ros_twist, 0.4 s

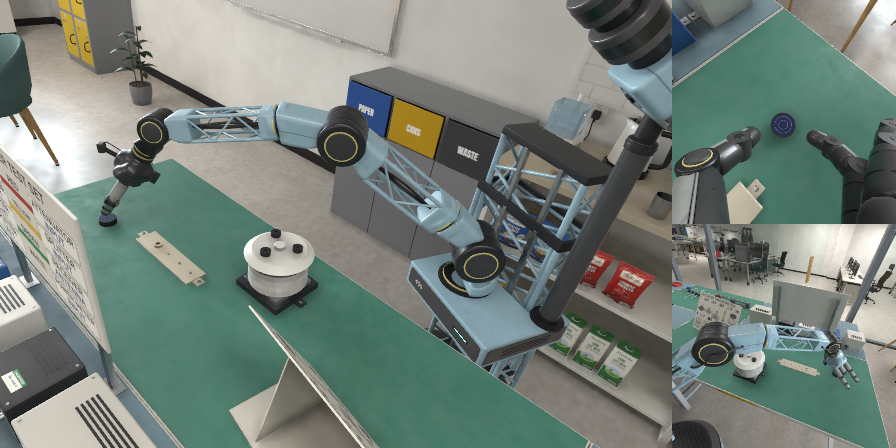R 956 -481 81, 48 -23 -85, -40 -92 2, 62, tips 0 -44 176, 30 122 159, 0 41 178, -30 124 157. Base. Camera 904 725 826, -39 -72 -57, -91 40 12

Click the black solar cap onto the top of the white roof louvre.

twist: {linear: {x: 0.004, y: -0.003, z: -0.026}, angular: {x: 0.00, y: 0.01, z: -0.02}}
gripper: {position: 0.062}
thumb: {thumb_x: 0.000, thumb_y: 0.000, thumb_z: 0.000}
index: {index_x: 0.000, index_y: 0.000, index_z: 0.000}
middle: {middle_x: 0.000, middle_y: 0.000, middle_z: 0.000}
ring: {ring_x: 0.000, ring_y: 0.000, ring_z: 0.000}
cmd_vel: {linear: {x: 0.000, y: 0.000}, angular: {z: 0.000}}
